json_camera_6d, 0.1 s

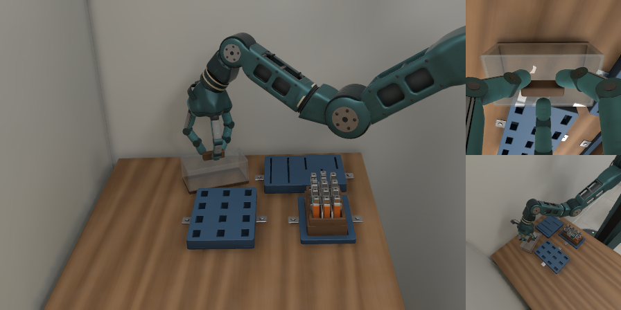R -45 -13 1415, 5 90 44, 97 6 -25, 33, tips 0 -25 152, 21 12 152, -21 12 153. Base. Camera 686, -6 -90 -44
{"arm": {"position": [-0.045, -0.013, 1.415], "rotation": [0.251, -0.435, 0.865, 0.967, 0.064, -0.248], "gripper": 0.033, "thumb": [0.000, -0.025, 0.152], "index": [0.021, 0.012, 0.152], "middle": [-0.021, 0.012, 0.153]}, "base": [0.000, 0.000, 0.000]}

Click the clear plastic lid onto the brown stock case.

{"arm": {"position": [-0.045, -0.010, 1.417], "rotation": [0.251, -0.435, 0.865, 0.967, 0.064, -0.248], "gripper": 0.029, "thumb": [0.000, -0.023, 0.152], "index": [0.019, 0.011, 0.152], "middle": [-0.018, 0.010, 0.153]}, "base": [0.000, 0.000, 0.000]}
